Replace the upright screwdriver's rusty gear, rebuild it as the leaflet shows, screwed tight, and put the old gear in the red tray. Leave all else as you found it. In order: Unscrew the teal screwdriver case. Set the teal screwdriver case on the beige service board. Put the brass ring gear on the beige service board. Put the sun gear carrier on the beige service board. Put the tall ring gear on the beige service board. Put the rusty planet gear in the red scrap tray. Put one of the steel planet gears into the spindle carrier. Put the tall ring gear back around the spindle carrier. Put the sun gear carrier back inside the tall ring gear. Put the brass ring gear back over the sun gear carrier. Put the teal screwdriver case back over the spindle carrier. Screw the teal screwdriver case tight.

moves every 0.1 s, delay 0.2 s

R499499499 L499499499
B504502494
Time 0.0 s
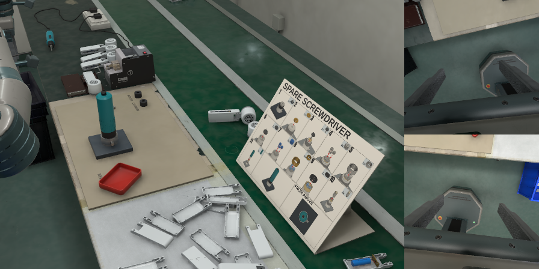C534 R379671487500600500536500407128e412615410 L345668587500600500536500407128e278615637

B516505480
B529509465
B536512456
B536512456
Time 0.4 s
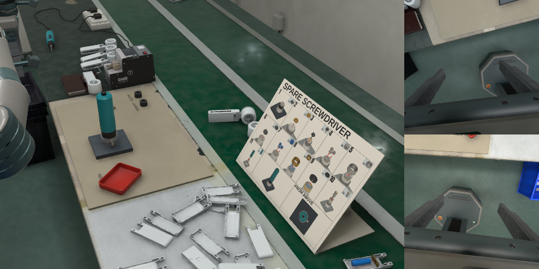C534 R384670484500600500531500405128e414615406 L355668586501600500531500405128e292615640

B527509466
R495497497 B513504483
hold
hold
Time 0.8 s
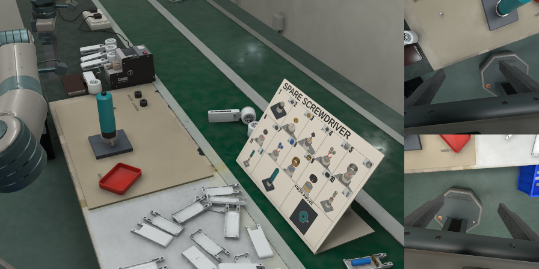C534 R397672482499600499521500402128e416615400 L378669586499600499521500402128e316615645

hold
hold
hold
hold
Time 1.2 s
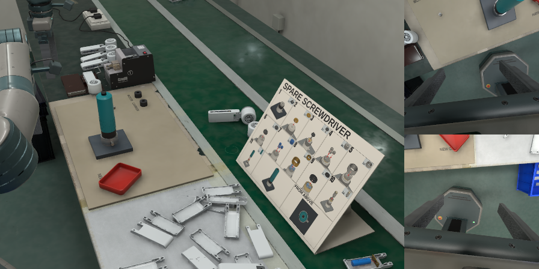C534 R395671480500600500521500402128e416615399 L376668585500600500521500402128e318615644

L498498498
hold
hold
hold
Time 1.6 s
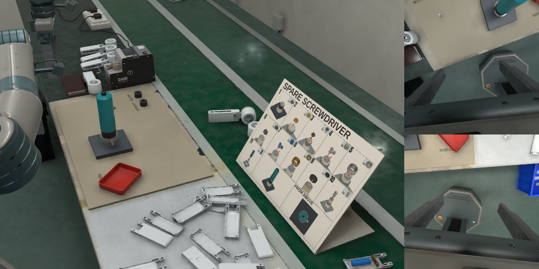C534 R395671481500600500521500402128e416615400 L377668585500600500521500402128e318615645

R501500483 L506492495500514500460
R502499465 L512486491500529500460
R504499444 L520483486500546500460
R505499431 L526484482500557500467
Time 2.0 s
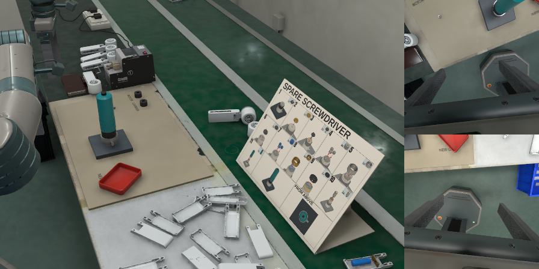C534 R395671479500600500521500402128e416615399 L378667585500600500515500401111e318615644

R506500424 L529489481500564500500e536495484
R506499423 L530492481500567500500
R506499422 L529495482500569499500
R505499423 L528496483500569499500
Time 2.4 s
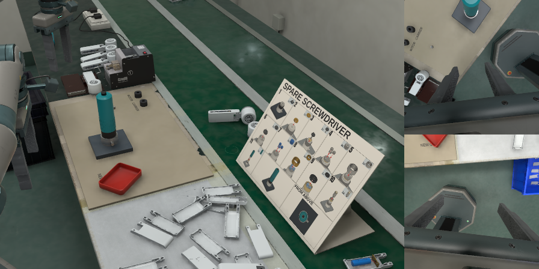C534 R398671458500600500521500402128e409618378 L386663580499600499456499410062e328613641

R504500430 L527498483500569499500e532505484
R503500442 L526499484500569499500e530504484
R502500461 L526500484500569499500e529506484
L526501485500569499500e529507483
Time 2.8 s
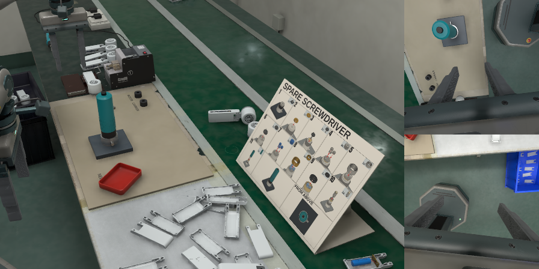C534 R400671435500600501521501402128e393623355 L395662575499600500406499465062e338614636

L526502485500569499500e528505482
L527502485500569499500e524497482
L527503484500569500500e524496481
L527504483500569499500e526501480
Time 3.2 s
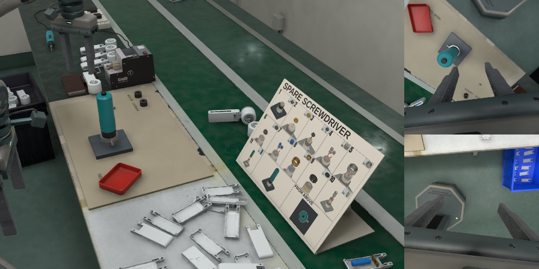C534 R401671428500600500521500402128e386626347 L404662570499600500408499539062e347615631

L529507482500569499500e528508479
R499499500 L530511482500568499500e528512479
L526515484500561500500
L521517487500550499500
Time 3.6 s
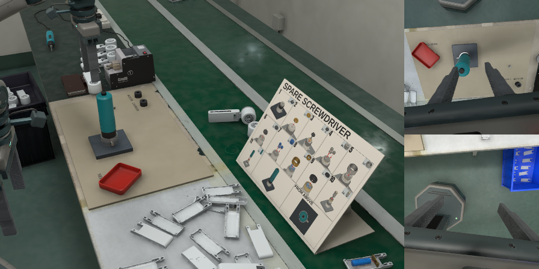C534 R401671427500600500521500402128e386625347 L413664565499600500459499591062e355615625

L512514492500533499500
hold
hold
L500500500
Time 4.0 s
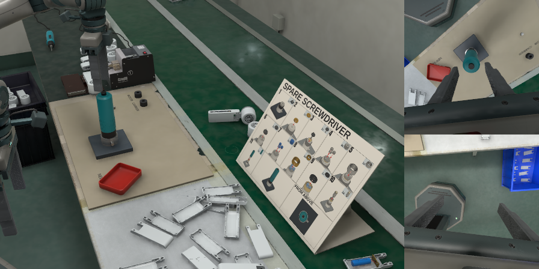C534 R401671427500600500521500402128e386625347 L420670561500600501511499599062e362620620

L499499500500501500500
hold
hold
hold
hold
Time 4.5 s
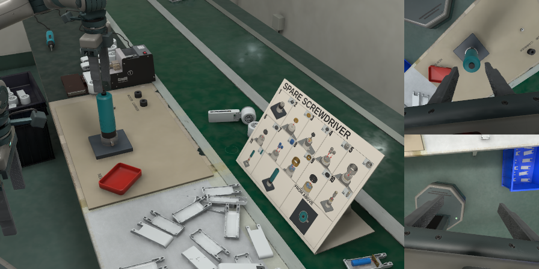C534 R401671427500600500521500402128e386625347 L420670560500600501514499599062e362620620

hold
hold
R498498501 L498499501
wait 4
L499510500500499500496
L500523500
L500535500
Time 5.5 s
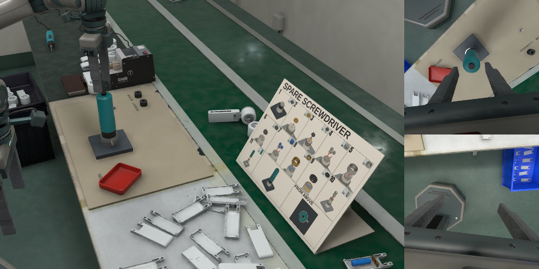C534 R401671427500600500521500402128e386625347 L420670561500600501514499599062e362620620

L500541500
L499540500e499520504
L498537500
L498525500
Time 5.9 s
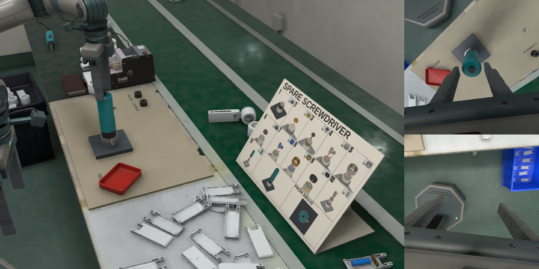C534 R401671427500600500521500402128e386625347 L420678561500600501513499599058e362625621

hold
hold
hold
R499499500
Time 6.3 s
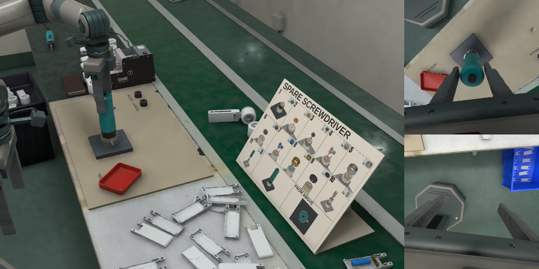C534 R401671428500600500521500402128e386625347 L420688560500600501513499599058e362629622

hold
L499499501499500500460
L499499501499500500460
L499499500500500500460
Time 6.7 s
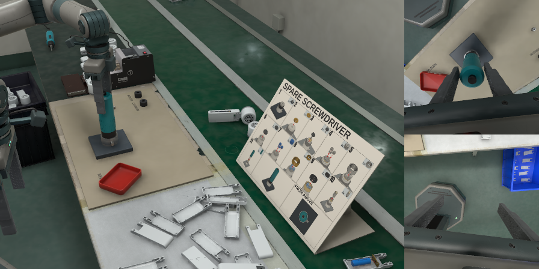C534 R401671427500600500521500402128e386625347 L420688560500600501513499599056e362630622

L499499500500500500490
L499499500500496500490
L499499500500478500490
L499499500500456500500
L499499500500439500500e501498499
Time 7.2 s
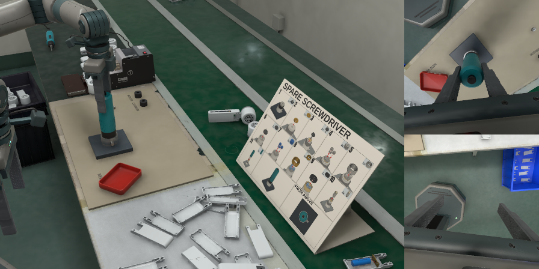C534 R401671427500600500521500402128e386625347 L420688561500600500511500599047e362630622

L499499500500430499500
L499499500500428499500
L499499500500427500500e500494499
L499499500500427500500
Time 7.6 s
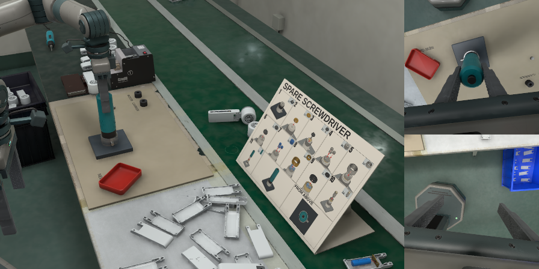C534 R401671427500600500521500402128e386625347 L420688561500600500450500587047e362629622

L499499500500427500500
L499499501500427500500
L499499501500427500500
L499499501500427500500e501496499
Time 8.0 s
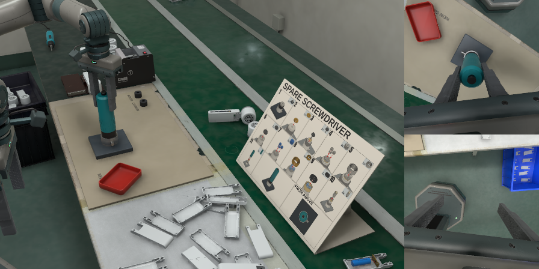C534 R401671427500600500521500402128e386626347 L420688560499600500403500525047e362628622

L499499501501427500500
L498499501501427500500
L498499501501427500500e500493499
L498499501500427500500
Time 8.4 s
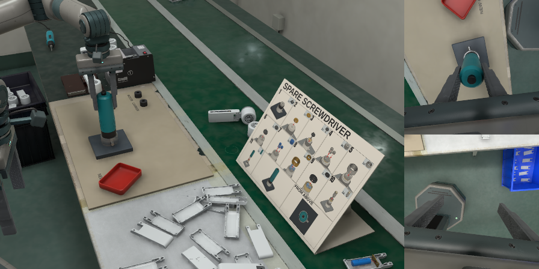C534 R401671427500600500521500402128e386625347 L420688560500600500414500449047e361626622

L498499500500427500500
L498499500500427500500
L498499500500427500500e501495498
L498499500500427500500
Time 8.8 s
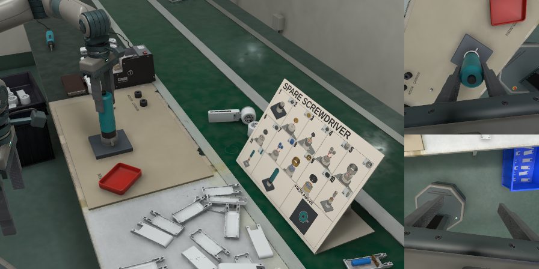C534 R401671427500600500521500402128e386625347 L420688560500600499467499406047e361625622

L498499500500427500500
L498499500500427500500e501494498
L498499500500428500500
L498499500500428500500
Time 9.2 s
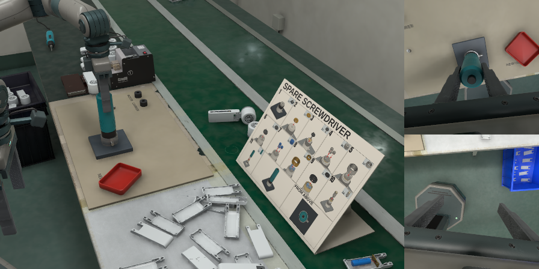C534 R401671427500600500521500402128e386625347 L420688561500600500545499411047e361623622

L498499499500431500500e501494498
L498499499500449500500
L498499499500470500500
hold
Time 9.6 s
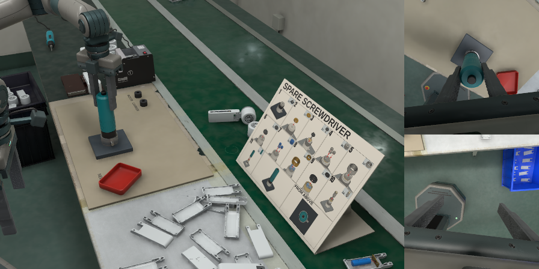C534 R401671427500600500521500402128e386625347 L420688561501600500595499468047e361622622

hold
hold
hold
L498499499500501500511
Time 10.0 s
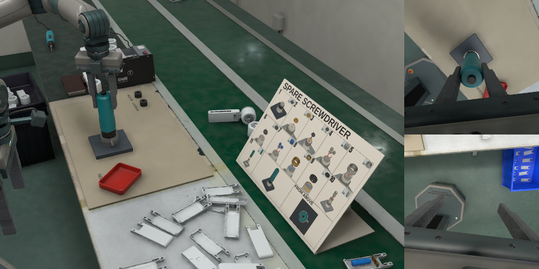C534 R401671428500600500521500402128e386625347 L420688561501600500600500494047e360620622

hold
hold
hold
L500500501500504500500
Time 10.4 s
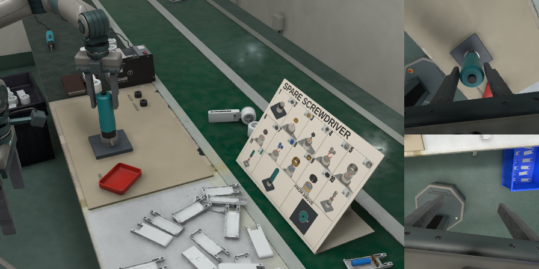C534 R401671427500600500521500402128e386625347 L420688560500600500600500494058e361620622

L500500501500522500500
L499499500500543500500
L499499500500560500500e502505499
L499499500500568500500
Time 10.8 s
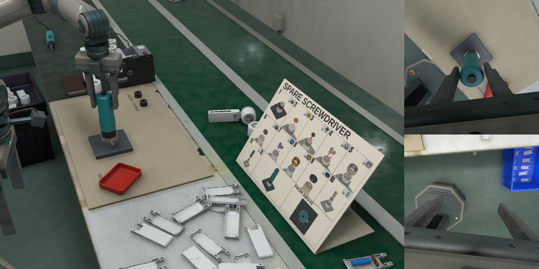C534 R401671427500600500521500402128e386625347 L420688561500600500598500482058e361621622

L499499501500571500500
L499499501500573500500
L499499501500573500500e502505499
L499499500500573500500
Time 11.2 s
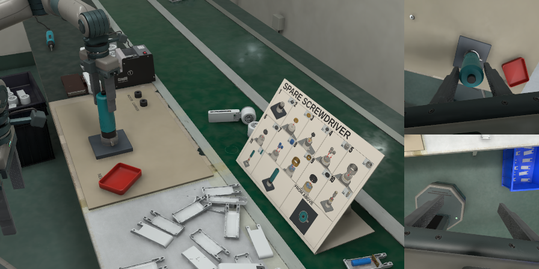C534 R401671427500600500521500402128e386625347 L420688561500600500562500421058e361623622

L499499500500573500500
L499499500500573500500
L499499500500573500500e503505498
L499500500501573500500
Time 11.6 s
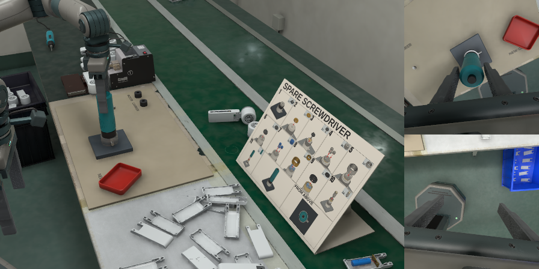C534 R401671427500600500521500402128e386625347 L420688561500600500497500400058e361624622

L499500500501573500500
L499500500500573500500
L499499501500573500500e501503499
L499499501500573500500
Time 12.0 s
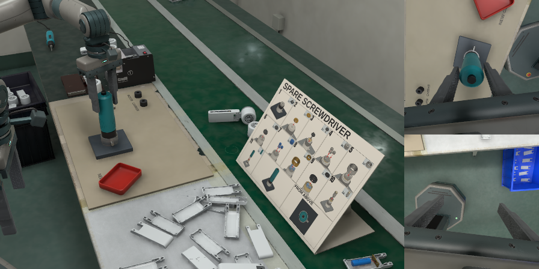C534 R401671427500600500521500402128e386625347 L420688560500600500420500440058e362627622

L498499501500573500500
L499498500500573500500
L499499500500572500500e501504500
L499499500500572500500
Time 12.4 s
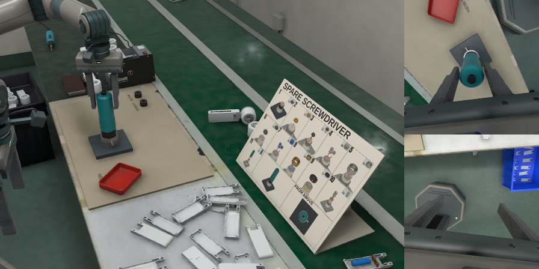C534 R401671427500600500521500402128e386626347 L420688561499600500400499506058e362627622

L499500500500573500500
L499500500500573500500
L499499501499573500500e500504500
L499499501499569500500
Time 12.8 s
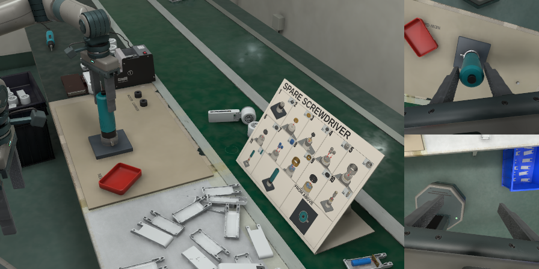C534 R401671427500600500521500402128e386625347 L420688561500600501442499581058e362629622

L499499501500551500500
hold
hold
hold
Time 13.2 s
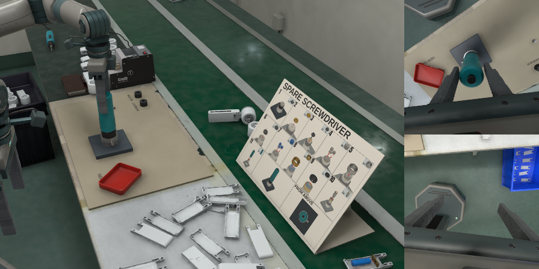C534 R401671427500600500521500402128e386626347 L420688561500600500506500600058e362630622

hold
hold
L499499500499500500460
L499499500499500500460
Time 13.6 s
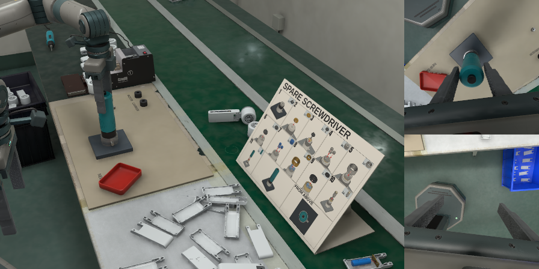C534 R401671427500600500521500402128e386626347 L420688561500600501512499599058e362630622

L499499501500500500460
L499499500500500500490
L499499500500497500490
L499499500500478500490
L499499500500457500500e500497500
